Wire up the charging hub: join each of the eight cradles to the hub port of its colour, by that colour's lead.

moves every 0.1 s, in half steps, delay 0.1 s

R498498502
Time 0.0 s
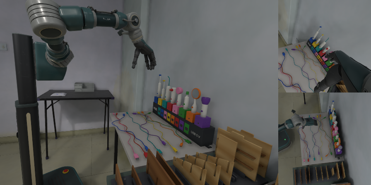C510 R501490433501600500573500569096t515488623i521606624m504606625r487607622l472604602e419458369

Rm500498500
R498500500i498500500m500481499r500489501l500498501
Ri496500500m500456485r500458494l502476507
Ri495500500m502446462r502437467l506446496
Rm502461457r503451448l507440468
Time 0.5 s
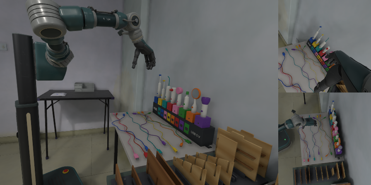C510 R501490433500600500573500569085t515488623i518605624m504571616r487575619l473588608e419458369

Ri498500500m502484470l505463455
Rl501490466
Rm500499494
Rm500500496r500500498l500502495
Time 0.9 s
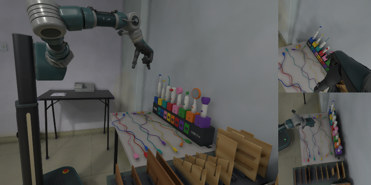C510 R501490433501600500573500569072t515488623i515605624m506544578r490539571l478538564e419458369

R496494503m500500497r500501496l501501497
R496480503e502484500
R498464502r500500498e502464500
R498452500r500500499e502454500
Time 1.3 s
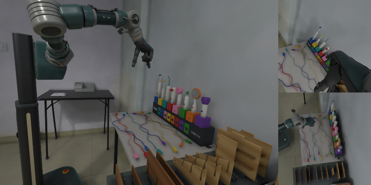C510 R501485433501600500573500569072t515488623i515606624m506544574r490540567l479539560e419454369

R496446501e502456502
R498450502e502460502
R498458502e502464500
R498464502e500464498
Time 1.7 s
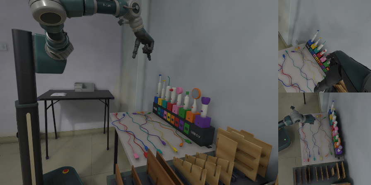C510 R501476433500600500573500569072t515488623i515606624m506544574r490540566l479539560e419447369

R498476502e500466498
R498490500
hold
hold
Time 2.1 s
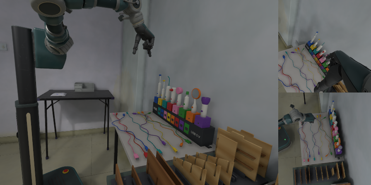C510 R501472433500600500573500569072t515488623i515606624m506544574r490540566l479539560e419440369

hold
hold
R496498503
R499504506498498500500
R504516514492496499500
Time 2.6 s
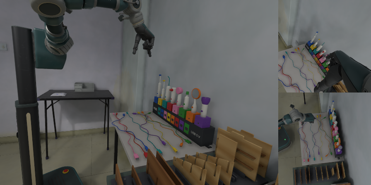C510 R501472433501600500573500569072t515488623i515606624m506544574r490540566l479539560e419440369

R510532523488492498500e530514510
R511546535484488498500e541520514
R515558544479486497500e552524520
R516570552475482494500e560536525
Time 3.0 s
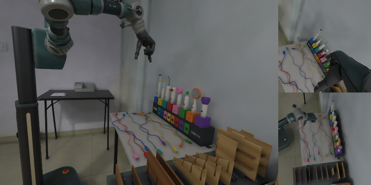C510 R504482439502599488567508574072t515488623i515606624m506544574r490540566l479539560e428444372

R515580560474480492500
R514588567474478490500
R511594573474476488500
R504596578478474485500
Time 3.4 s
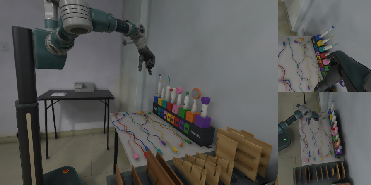C510 R509501452513594470555519581072t515488623i515606624m506544574r490540566l479539560e443456380

R497596583481474483500
R489594585487476480500e539590547
R483590586491480479500e529600544
R476584581495484479500e517604546
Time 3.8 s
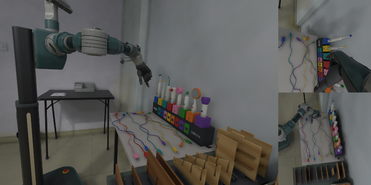C510 R508522470531588463543521588072t515488623i515606624m506544574r490540566l479539560e453476391

R470572579501486478500e505604544
R464564572503490479500e492604542
R463554562505494481500e479600536
R463544552507498483500e470592531
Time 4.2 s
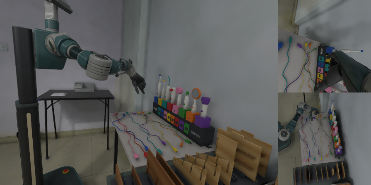C510 R502536486546583468539514591072t515488623i515606624m506544574r490540566l479539560e452499400

R464536540509502482500e463584526
R468528531508504485500e463572522
R471520523506504489500e465560520
R476514518507506491500e468548515
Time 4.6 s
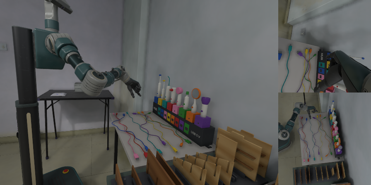C510 R496542493554579471542504590072t515488623i515606624m506544574r490540566l479539560e444516406

R481510511505506493500e473536510
R487506506503504495500e481522505
Re490510502
R494500501
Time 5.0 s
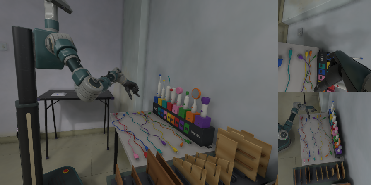C510 R494544495555578472545500589072t515488623i515606624m506544574r490540566l479539560e439521408

R496498501500500498500
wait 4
R496498501
hold
hold
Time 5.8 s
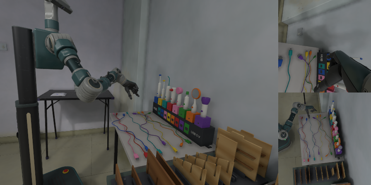C510 R493544495556578472545500589072t515488623i515606624m506544574r490540566l479539560e439521408

hold
B501497497
B503490489
R498500498 B507481479
B510472470
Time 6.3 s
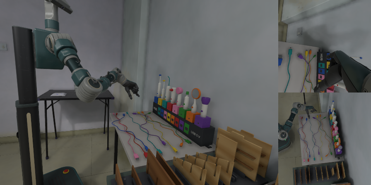C510 R495543493556578471546500589072t515488623i515606624m506544574r490540566l479539560e440522406

B512465463
B513459456
B514455451
B515453449
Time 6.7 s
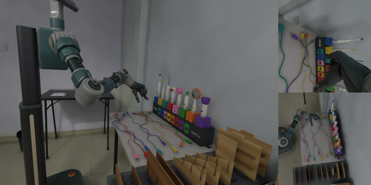C510 R513544465551578464557500582072t515488623i515606624m506544574r490540566l479539560e448521382

B515453449
B514454450
B513457453
B512462459
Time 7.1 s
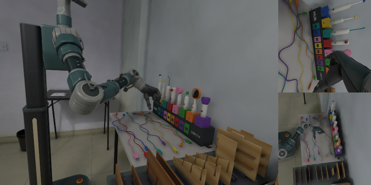C510 R528544432546578458568500573072t515488623i515606624m506544574r490540566l479539560e452521363

B511468466
B508476473
B505484482
B503493492
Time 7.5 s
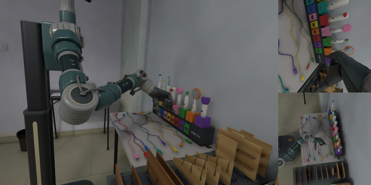C510 R537544404541578453576500565072t515488623i515606624m506544574r490540566l479539560e454522343

hold
hold
hold
hold
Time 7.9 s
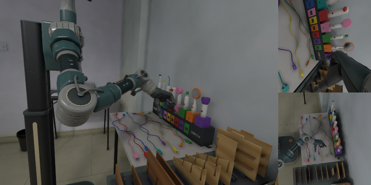C510 R537544403541578452576500565072t515488623i515606624m506544574r490540566l479539560e454522343

hold
hold
hold
hold
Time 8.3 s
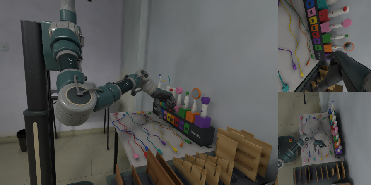C510 R537544402541578452576500564072t515488623i515606624m506544574r490540566l479539560e454521343

E505501
E525506
E557514
E591523
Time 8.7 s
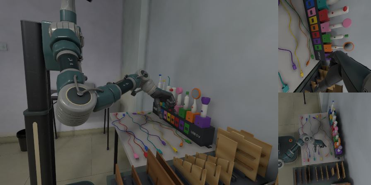C510 R537544402541578452576500564072t515488623i515606624m506544574r490540566l479539560e454522343

E616530
E628533
E623531
E602526
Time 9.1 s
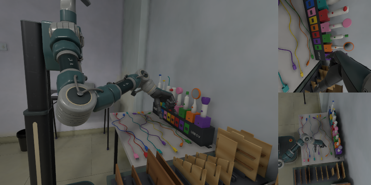C510 R537544402541578452576500564072t515488623i515606624m506544574r490540566l479539560e454522343

E568517
hold
hold
hold
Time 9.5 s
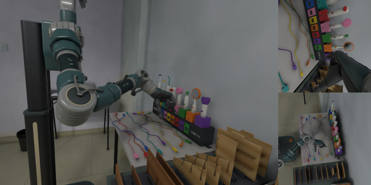C510 R537544402541578452576500564072t515488623i515606624m506544574r490540566l479539560e454522343

hold
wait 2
R504502501t500501500i500499500
R511508503t500506502i500494502
R513510504t500511501i500489501
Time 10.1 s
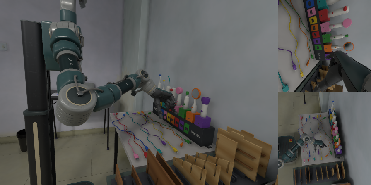C510 R538544402541578452576500564070t515489623i515604624m506544574r490540566l479539560e454522344

R513510504t500515501i500485501
R520512504499500498500i500489500
R525516506t500510500i500490500
R527518506497500497500t500511500i500488500
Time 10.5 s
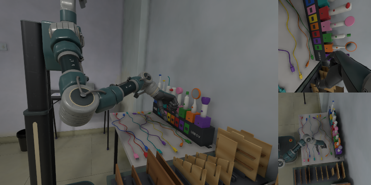C510 R543547403541577452576500564047t515504625i515588626m506544574r490540566l479539560e456523346

R530518505497498497500t500512500i500489500
R532520505497498497500t500510500i500489500
R536524507497500497500t500509500i500490500
R538524507497500497500t500509500i500494500
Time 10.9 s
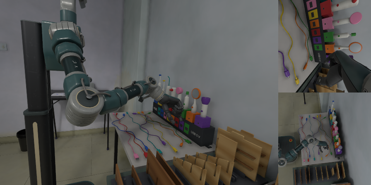C510 R550552404542576450576500565026t515517625i515574626m506544574r490540566l479539560e459525351

R536524507497498497500t500501499i500496499
R532528505497498495500t501511497i501486496m500500498r500500498l500500498
R527532506497498495500t500503500i500499500m500499500r500500499l500500499
R525532506t500508499i500494499m500500499r500500499l500500499
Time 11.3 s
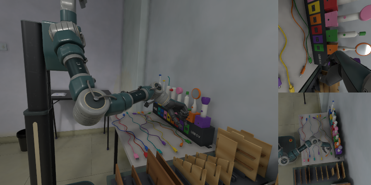C510 R558558405544574449576500565011t516527623i516563624m506544573r490540565l479539559e461527355

R525532506497500497500t499497501i499506502m500500501r500500501l500500501
R517534505497500497500i499504501
R511530505497500497500
R508528502
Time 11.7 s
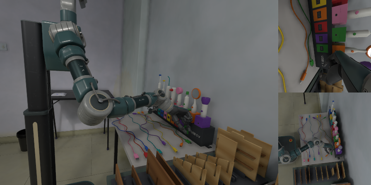C510 R563566406546572447576500566014t515526624i515567625m506543574r490540566l479539560e462529360

R506528502499498498500
R503522503
R499514502
R499510502
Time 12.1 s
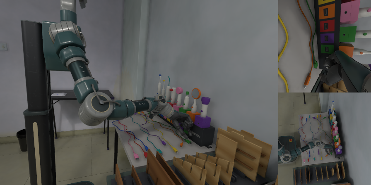C510 R565571406547571447575500566016t515525624i515568625m506543574r490540566l479539560e462530362

R499510502
hold
hold
hold
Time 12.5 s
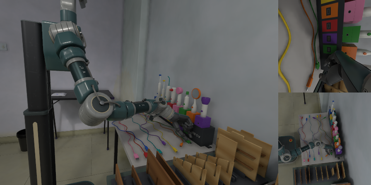C510 R565573406547570447575500566016t515525624i515568625m506543574r490540566l479539560e462531363

R503512503
R508524507499500498500
R507522506
R498514501
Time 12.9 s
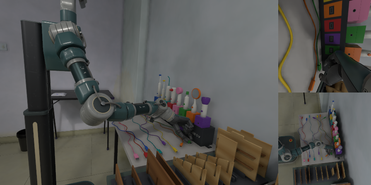C510 R567577407548570447575499566016t515525624i515568625m506543574r490540566l479539560e462532365

R485506495
R473502492
R467498490
R467496490502502501500
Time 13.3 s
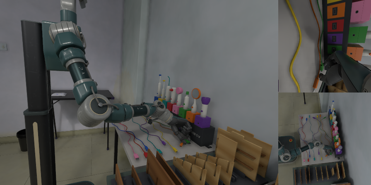C510 R563578405548570447575499566016t515525624i515568625m506543574r490540566l479539560e458532362

R480486496503508503500
R494478505505516504500
R504476514509526505500
R505480518512530508500
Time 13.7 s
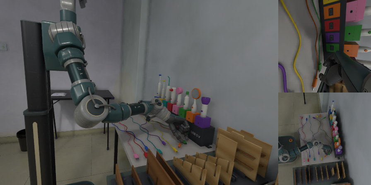C510 R560574405540573445582498557016t515525624i515568625m506543574r490540566l479539560e458534365

R503488518510526507500
R502494513507520504500
hold
hold
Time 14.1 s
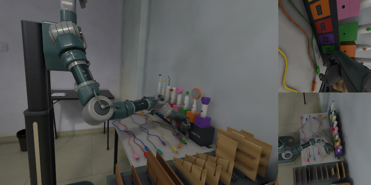C510 R561573408529578445590499544016t515525624i515568625m506543574r490540566l479539560e461535372

R498498499500500500500
R498498501
R498498501500502500500t500498500i500503500
R498496501500508500500t500497500i500504500e508498509
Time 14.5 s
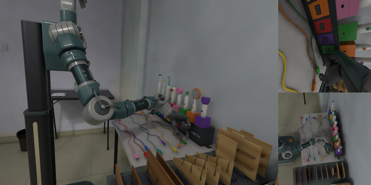C510 R561573408528578445590499544016t515524624i515569625m506543574r490540566l479539560e461535372

R499494502500516500500e513500519
R499494504500524500500
R499496504500528500500
R499498504500528500500
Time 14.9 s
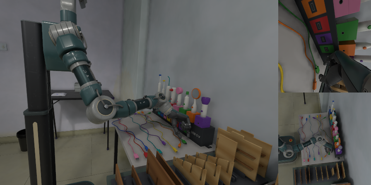C510 R561573408518579441596499529020t515522624i515572625m506543574r490540566l479539560e463536378

R498500501500528500500
R498502499500522500500
R499502502500516500500
hold
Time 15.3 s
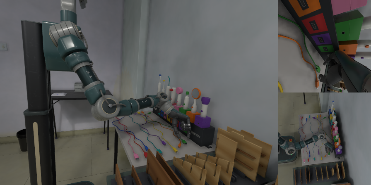C510 R561573408508579439599499512020t515522624i515572625m506543574r490540566l479539560e465536385

hold
hold
hold
R496504499
R496508499498500501500
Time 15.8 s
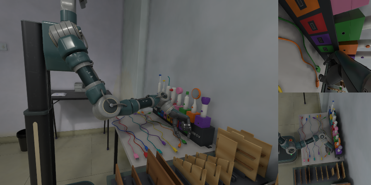C510 R560574408508579439599499511020t515522624i515572625m506543574r490540566l479539560e465536385

R497510497
R498510499
R498510499
R498510501
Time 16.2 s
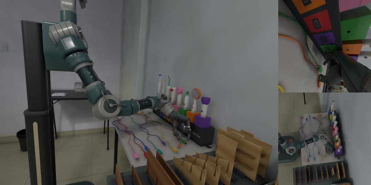C510 R560576408507578438599500511020t515522624i515572625m506543574r490540566l479539560e465536386

R498510501
R498508501
R498506501
R498506501
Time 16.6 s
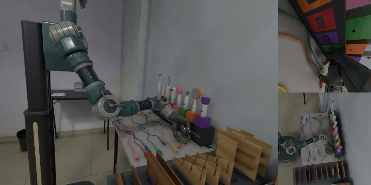C510 R560578408507578438599500511020t515522624i515572625m506543574r490540566l479539560e465536386

R498506501
R498508501
R498498501
Rt501500500
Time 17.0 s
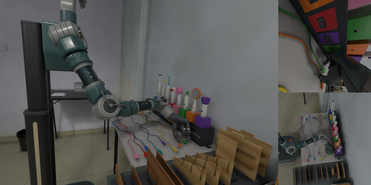C510 R560578408507578438599500511021t514522624i515572625m506543574r490540566l479539560e465536386

hold
hold
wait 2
R499500502t500504500i500495500
R501502502502502499500
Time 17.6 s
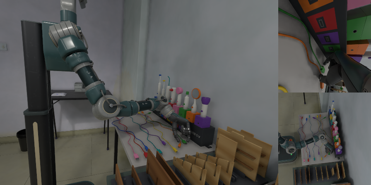C510 R561578408507578438599500511019t515523624i515571625m506543574r490540566l479539560e465536386

R501502502t500504500i500495500
Rt500504500i500494500
Rt501504500i501494500
Rt501504500i501493499
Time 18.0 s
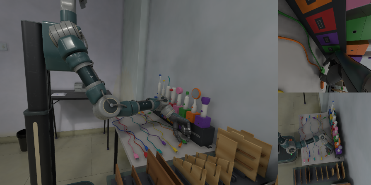C510 R561578408507579439599499511013t514527624i515567626m506543574r490540566l479539560e465536387

Rt501504500i501492499
Rt501504500
Rt501504500i501495500
R496500501t500504500i500499500
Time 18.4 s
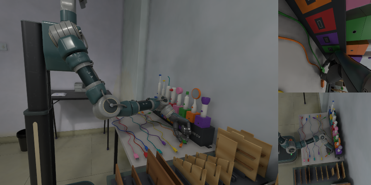C510 R561578408507579439599499511007t515530625i515562626m506543574r490540566l479539560e465536387

R494486500t500505500
R492470500499498502500t500506500
R492462500501488502500t500502499i500497499
R492470500503476505500t501505498i501493498m500500499r500500499l500500499
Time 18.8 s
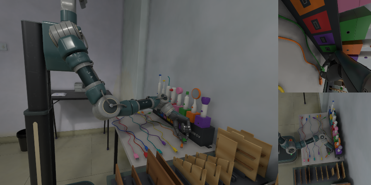C510 R560574408509579440599500514004t515533625i515562626m506543574r490540566l479539560e465536384

R490474497504468507500t501509497i502489497m500500497r500500497l500500497
R490474497503466509500t501512496i502487496
R488474498503464509500m500500497r500500497l501500497
R485474502503464509500m500500497r500500497
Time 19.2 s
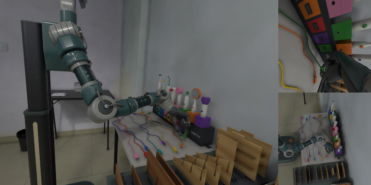C510 R559569408517581444593505535003t515533624i516560625m506544572r490540563l479539557e463535377

R481478501502464509500m500500497r500500497l501501498
R481480501502464507500t502512497m500500497r500500497l500500498
R477482499502464507500
R473486498500464506500m500500497r500501497l500500498
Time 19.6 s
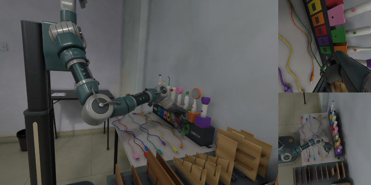C510 R556565408527583451580509560003t515533624i516560625m506544568r491540560l479540554e462532366

R473490498498464506500
R471496500499464504500m500500497l500501498
R470498501501464502500m500500497r499501499
R470500501501464502500
